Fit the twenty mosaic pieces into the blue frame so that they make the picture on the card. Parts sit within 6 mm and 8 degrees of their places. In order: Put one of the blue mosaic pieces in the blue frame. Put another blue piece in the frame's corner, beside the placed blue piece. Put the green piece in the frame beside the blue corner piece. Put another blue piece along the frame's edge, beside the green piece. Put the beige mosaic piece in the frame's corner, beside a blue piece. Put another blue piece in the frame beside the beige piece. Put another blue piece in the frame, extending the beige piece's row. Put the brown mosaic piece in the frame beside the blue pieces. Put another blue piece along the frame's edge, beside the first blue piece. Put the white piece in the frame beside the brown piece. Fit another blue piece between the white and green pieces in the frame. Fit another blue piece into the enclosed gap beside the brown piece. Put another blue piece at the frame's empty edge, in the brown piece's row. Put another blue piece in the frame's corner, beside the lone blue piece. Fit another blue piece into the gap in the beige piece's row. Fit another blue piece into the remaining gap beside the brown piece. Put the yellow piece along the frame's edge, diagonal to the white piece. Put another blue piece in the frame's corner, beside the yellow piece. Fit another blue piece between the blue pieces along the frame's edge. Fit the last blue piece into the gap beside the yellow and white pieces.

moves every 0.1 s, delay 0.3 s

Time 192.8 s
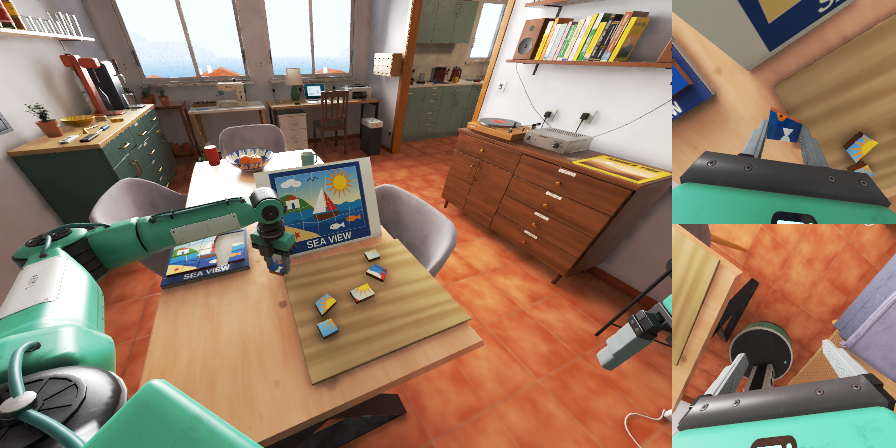C535 R602583283500600500591500459110e657551212 L454630376500600500592500461045e376576330

L442505522501527501500
L445504523501527501500
L449504523501525500500
L459503519500520500500
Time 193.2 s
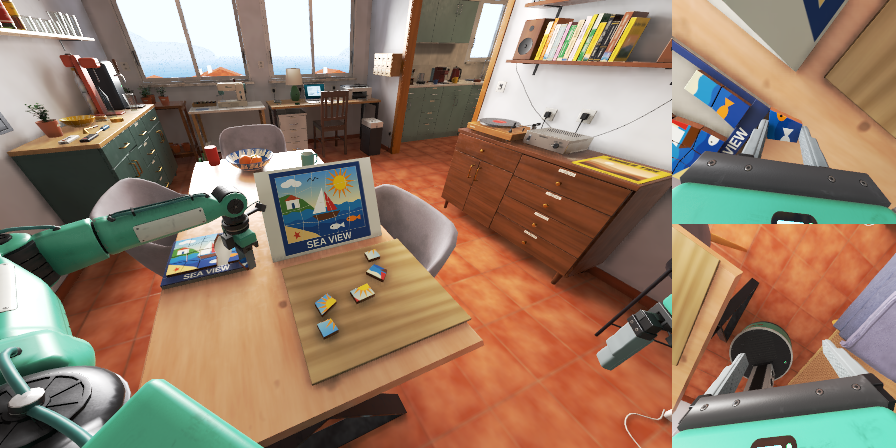C535 R602583283500600500591500459110e657551212 L428632385501600500570499428045e365570319

L469501515501515501500
L482500509501510501500
L492499504500505500500
L498499500500502500500
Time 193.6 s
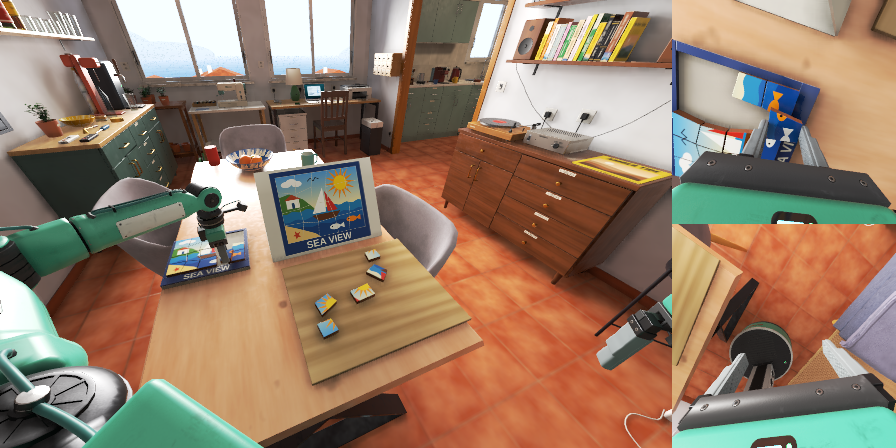C535 R602583283500600500591500459110e657551212 L407634395500600500540500409045e361568314

hold
hold
hold
hold
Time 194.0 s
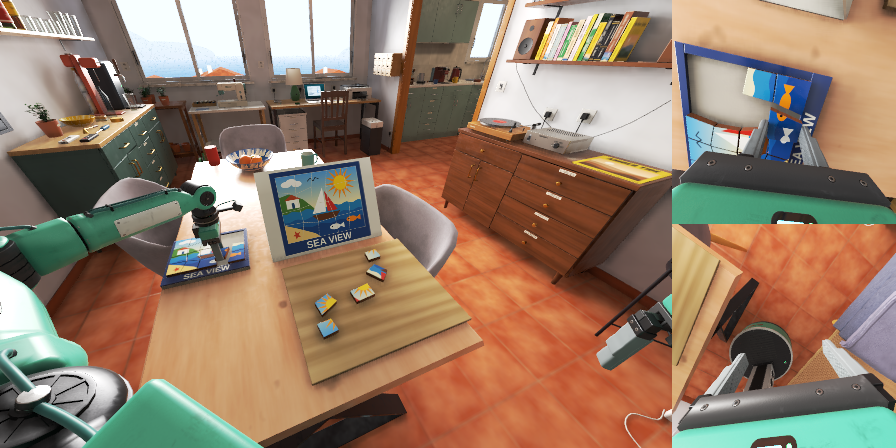C535 R602583283500600500591500459110e657551212 L404634396500600500536500407045e361568314

L501498499
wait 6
L501499499
L501501499
L500503499499500501500
L500503499
L500504499500500500500
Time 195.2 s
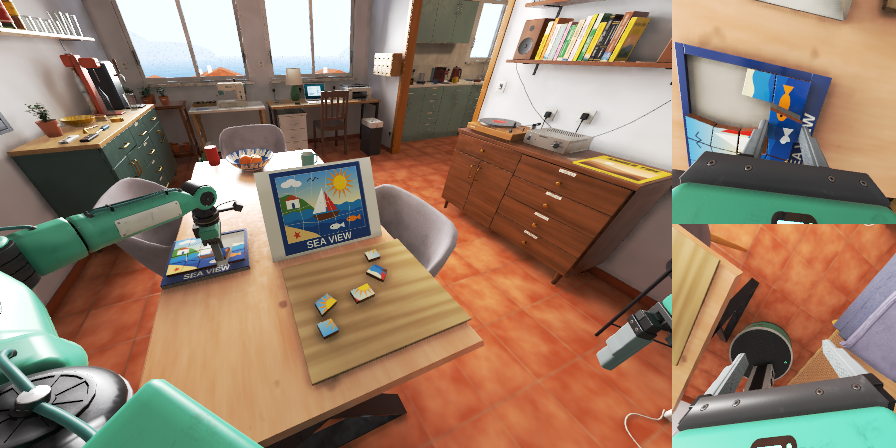C535 R602583283500600500591500459110e657551212 L405635396500600500536500407045e361568314

L500504499
L500504499
L501504499
L501504499
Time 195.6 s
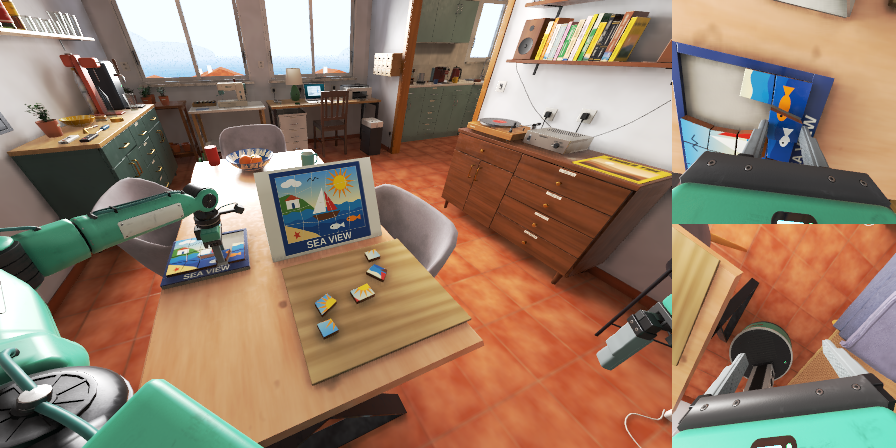C535 R602583283500600500591500459110e657551212 L405637396500600499536500407045e362569315

L501504498
L500504498
L500504498
L500503499
